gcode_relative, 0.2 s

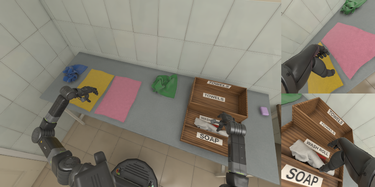R 595 -493 101, 0 0 -100, 100 -4 0, 88, tips 15 -4 125, 21 98 127, 4 102 125, -12 100 122, -28 101 104. L 485 416 153, 0 0 -100, -98 21 0, 59, tips 15 -10 125, 21 -84 125, 4 -84 125, -13 -85 122, -28 -87 109. Base. Camera 140 -170 1010, 48 24 -84, 35 -94 -7

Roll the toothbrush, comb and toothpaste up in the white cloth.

T1 G91 G1 X0.0 Y8.4 Z-4.5 A0.5 B0.1 C-0.9 S83.7
T1 M100 (thumb) 0.0 2.1 0.0
T1 M100 (index) -0.2 -1.8 0.0
T1 M100 (middle) 0.0 -2.4 0.0
T1 M100 (ring) 0.0 -2.7 0.0
T1 M100 (little) 0.9 -3.0 0.9
T2 G91 G1 X0.0 Y0.0 Z0.0 A0.0 B0.0 C0.0 S59.6
